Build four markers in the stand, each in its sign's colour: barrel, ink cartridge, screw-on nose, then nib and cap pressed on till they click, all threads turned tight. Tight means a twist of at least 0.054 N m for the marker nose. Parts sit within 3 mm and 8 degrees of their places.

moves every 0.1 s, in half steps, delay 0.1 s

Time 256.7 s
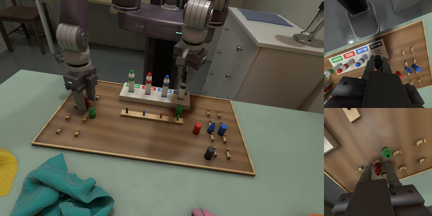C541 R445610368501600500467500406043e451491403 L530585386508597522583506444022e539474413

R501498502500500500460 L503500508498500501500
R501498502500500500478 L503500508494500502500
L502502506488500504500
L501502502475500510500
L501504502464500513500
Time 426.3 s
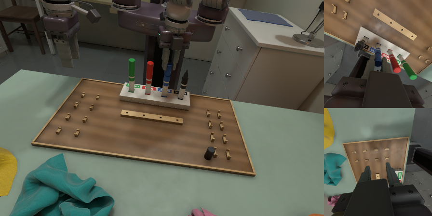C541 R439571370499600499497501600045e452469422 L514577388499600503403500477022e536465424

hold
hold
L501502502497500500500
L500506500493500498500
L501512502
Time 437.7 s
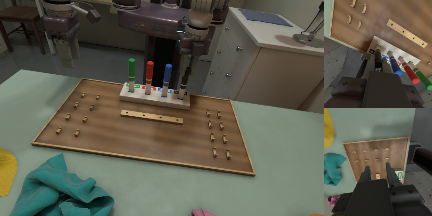C541 R439571370499600499497501600045e452469422 L530580387500600500403500477022e543465424

L502520503
hold
hold
L502510503
L502498503
L502490503
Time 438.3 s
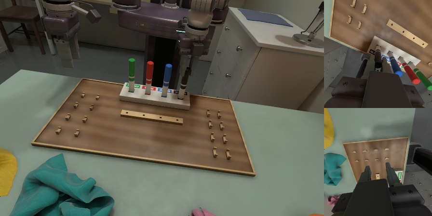C541 R439571370499600499497501600045e452469422 L530580387500600500403500477022e543465424

L500482503
L500484503
hold
hold
hold
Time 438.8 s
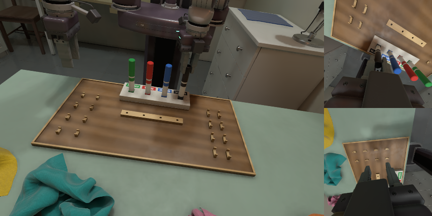C541 R439571370499600499497501600045e452469422 L530578387500600500403500477022e544463425

hold
hold
L500508503
L501516502
L501512502
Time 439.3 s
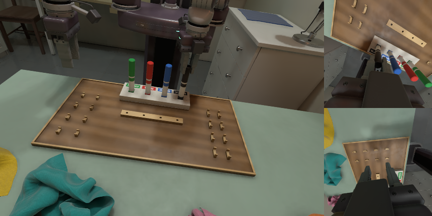C541 R439571369499600499497501600045e452469422 L530579387500600501403500477022e543464425

L501502502500500500514
hold
hold
hold
L501496502
L501478502500498500500
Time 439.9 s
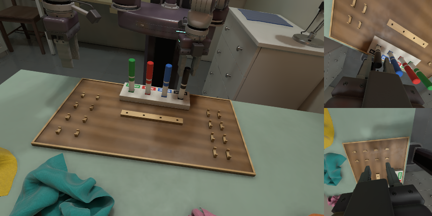C541 R439571369499600499497501600045e452469422 L530581387500600501403500477036e543465424

L504458502500496500500
L515434503500488500500
L531418504500480500524
L555422505500476500500
L572438504500476500500
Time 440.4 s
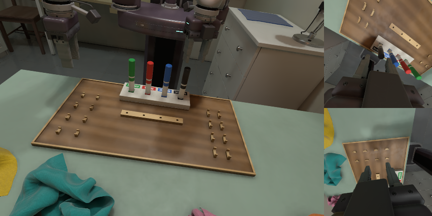C541 R439571369499600499497501600045e452469422 L535565387500600500406500467059e548458432

L575458505500478500500
L569476504502482499500
L551488503502486499500
L531494504
L515498503500496497500
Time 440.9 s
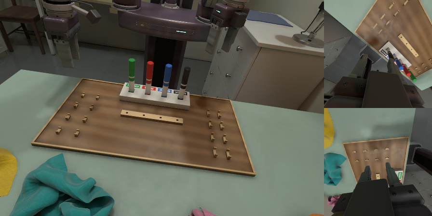C541 R439571369499600499497501600045e452469422 L552557388499600500413499451060e556453441

hold
L501498502500500500500
hold
hold
hold
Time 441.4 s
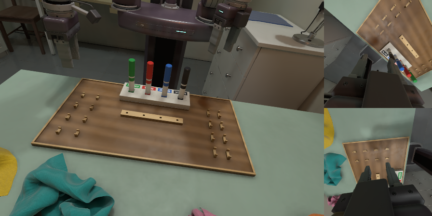C541 R439571369499600499497501600045e452469422 L553557388499600500413500450060e556453441

hold
hold
hold
hold
hold
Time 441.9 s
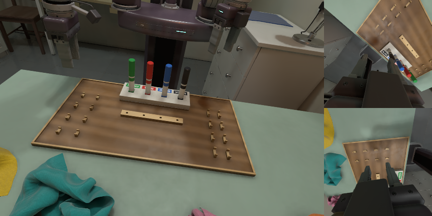C541 R439571369499600499497501600045e452469422 L553557388500600500413500450060e556453441

hold
hold
hold
hold
hold
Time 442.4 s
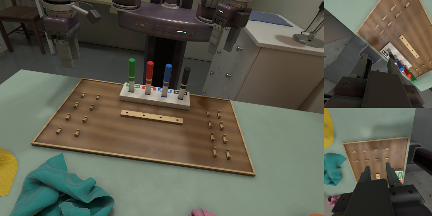C541 R439571369499600499497501600045e452469422 L553557388500600500413500450060e556453441

done
